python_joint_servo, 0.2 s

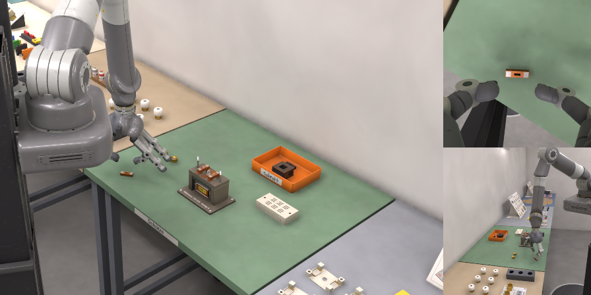R joints -67 55 -3 120 31 6 57, 239 369 53, 0 0 -100, 91 -42 0, 45, tips 0 -35 158, 30 125 157, 0 33 160, -30 125 157. Torso joints 964. Base. Camera 62 -1297 1123, 24 82 -52, 97 -25 4
arm.servo_j([-1.173, 0.963, -0.056, 2.103, 0.538, 0.104, 0.990])
arm.gripper.move(0.045)
arm.move_thumb(0.000, -0.035, 0.158)
arm.move_index(0.030, 0.125, 0.157)
arm.move_middle(0.000, 0.033, 0.160)
arm.move_ring(-0.030, 0.125, 0.157)
torso.move(0.964)
base.move(0.000, 0.000, 0.000)

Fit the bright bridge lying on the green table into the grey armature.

arm.servo_j([-1.155, 0.995, -0.041, 2.087, 0.541, 0.081, 0.988])
arm.move_index(0.030, 0.124, 0.157)
